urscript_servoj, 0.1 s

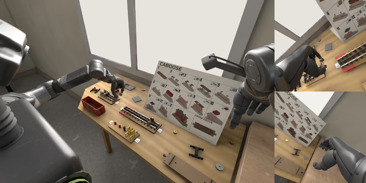R joints 111 70 -71 111 84 -93 40, 442 -331 298, 0 0 -100, 100 0 0, 62, tips 15 9 124, 21 85 126, 4 86 125, -12 86 122, -28 88 109. L joints 59 50 -45 115 47 -89 47, 506 235 99, 0 0 -100, -100 1 0, 22, tips 15 -21 124, 16 -70 125, 7 -45 62, -10 -43 56, -22 -42 51. Torso joints 263. Base. Camera 53 -312 586, 62 54 -56, 64 -77 -3
servoj([1.9394, 1.2236, -1.2383, 1.9455, 1.4682, -1.6200, 0.6981]) # right
rq_move(91) # right
set_thumb([0.015, 0.009, 0.124]) # right
set_index([0.021, 0.085, 0.126]) # right
set_middle([0.004, 0.086, 0.125]) # right
set_ring([-0.012, 0.086, 0.122]) # right
set_little([-0.028, 0.088, 0.109]) # right
servoj([1.0340, 0.8728, -0.7941, 2.0101, 0.8248, -1.5568, 0.8264]) # left
rq_move(197) # left
set_thumb([0.015, -0.021, 0.124]) # left
set_index([0.016, -0.070, 0.125]) # left
set_middle([0.007, -0.045, 0.062]) # left
set_ring([-0.010, -0.043, 0.056]) # left
set_little([-0.022, -0.042, 0.051]) # left
set_torso([0.263])
set_base([0.000, 0.000, 0.0000])

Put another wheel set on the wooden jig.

set_thumb([0.015, 0.008, 0.124]) # right
set_middle([0.004, 0.085, 0.125]) # right
servoj([1.0790, 0.7287, -0.8526, 2.0241, 0.7503, -1.6624, 0.9197]) # left
rq_move(237) # left
set_thumb([0.016, -0.031, 0.122]) # left
set_index([0.016, -0.060, 0.123]) # left
set_middle([0.007, -0.045, 0.063]) # left
set_ring([-0.011, -0.042, 0.056]) # left
set_little([-0.021, -0.042, 0.051]) # left
set_base([0.000, 0.000, -0.0001])
